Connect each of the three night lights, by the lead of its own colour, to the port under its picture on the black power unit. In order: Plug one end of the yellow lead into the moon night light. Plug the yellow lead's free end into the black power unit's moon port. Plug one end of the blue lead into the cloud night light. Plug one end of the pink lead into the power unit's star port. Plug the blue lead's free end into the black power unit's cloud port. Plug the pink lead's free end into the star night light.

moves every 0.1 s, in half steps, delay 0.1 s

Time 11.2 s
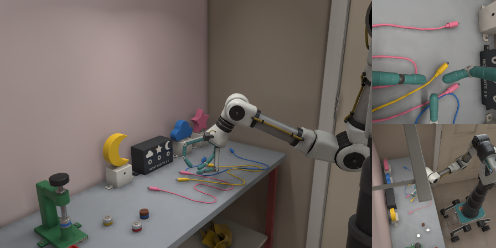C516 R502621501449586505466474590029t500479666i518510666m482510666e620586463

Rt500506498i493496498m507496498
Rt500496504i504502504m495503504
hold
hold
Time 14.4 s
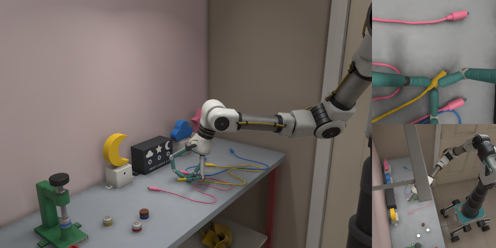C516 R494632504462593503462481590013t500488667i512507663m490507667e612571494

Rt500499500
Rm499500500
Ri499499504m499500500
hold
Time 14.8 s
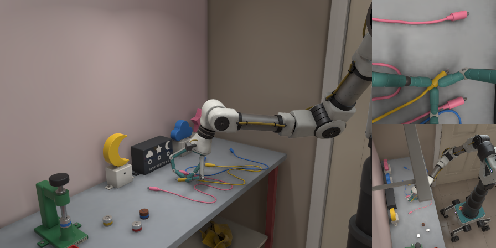C516 R494632504462593503462481590011t500488667i512507663m491505667e612571494

Ri503502504
Rt500503499i500500503m503498499
Rt500505497i497498501m506496497
Rt500505497m506496497
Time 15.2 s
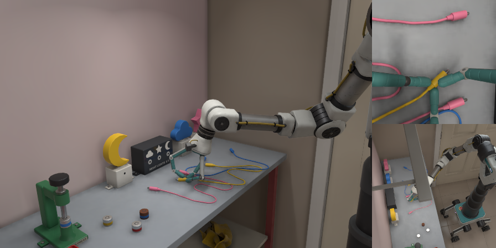C516 R494632504462593503462481590011t500489667i513507663m492505667e612571494

Ri495498501
Rt500504498
hold
hold
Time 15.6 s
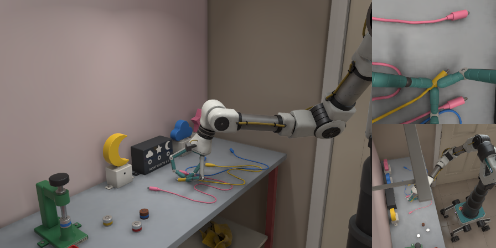C516 R494632504463593503462481590007t500491666i510506661m493505667e612571494

Rm505495497
hold
hold
hold
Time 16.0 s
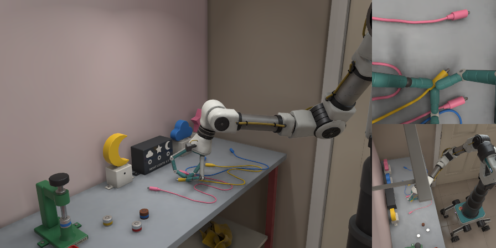C516 R494632504463593503462481590005t500491666i508505660m493505667e612571494

hold
hold
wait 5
R503496496
R503480496
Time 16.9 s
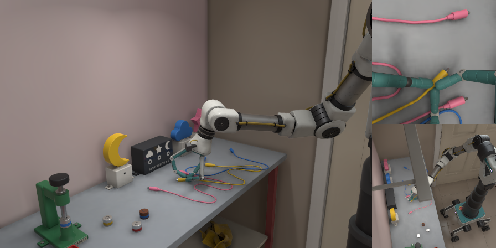C516 R494632504463593503462481590005t500491665i508505660m493505667e612571494

R502452495502506504500
R499424494504512507500i500500503e508494512
R492406488506522512500t500502500i501500502m504497497
R480402488508532516500
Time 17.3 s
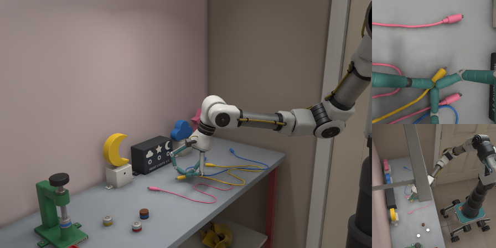C516 R494626503462592505464480591005t500492665i508505664m493505668e612571494

R462414479509538518500i500500501m504496497
R447430475510542520500t500502500i500500501m503496498
R433452469511542521500t500502500i501501501m501497499
R423470468511544521500t500502500i499500500m501499500
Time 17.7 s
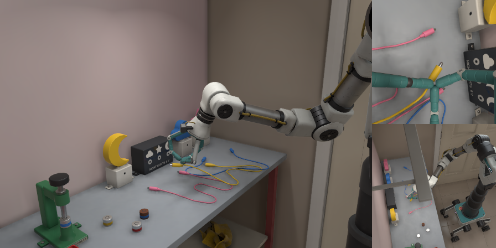C516 R487611502454587519488473596002t500493666i509505666m496503666e606574488

R418486468511544521500t500501502i500500502m500499502
R429492471511536517500t500503501i497498502m502498501
R454496481508522512500t500504500
Ri496497500
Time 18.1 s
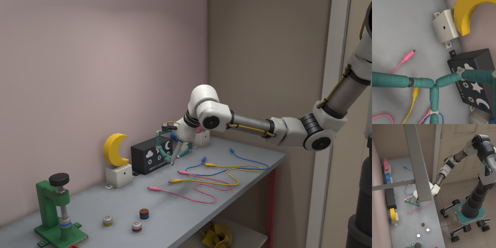C516 R474608498452581534513468594000t500494668i508504668m496503668e595576477

R496498497i495497499
Ri498499498
Rt500504497i497498497m504497497
R504498498t500503497
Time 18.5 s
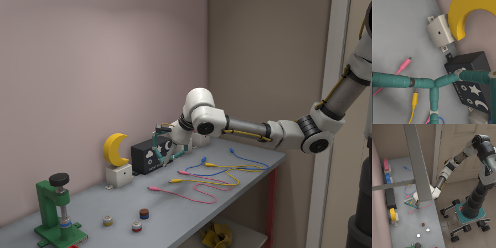C516 R473608498451579537516467593000t500495668i506503668m496503668e595577476

R512498501499494498500t500498499i501501499m498500499
R524498503499488498500t500490500i508505500m491504500
R539500507498476496500t500486500i511506500m487507500
R552500509498468496500
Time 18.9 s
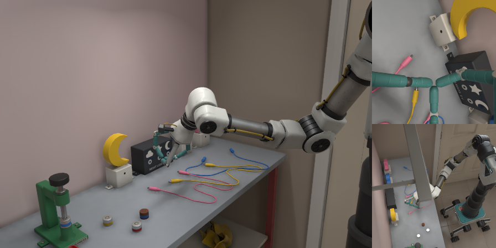C516 R476608498450580533510467594017t500485667i513508667m488507668e599577479

R561502509497460495500
R564504510496456493500
R562510511496454493500
R557516511496454493500e574466570
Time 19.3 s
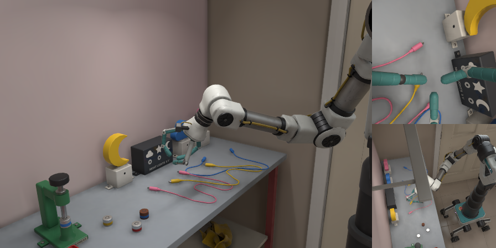C516 R486609499446582520487469594027t500480667i517510667m483510668e612575488

R552524509495454494500
R547532509494454492500
R542540508495456494500
R533544508496462493500
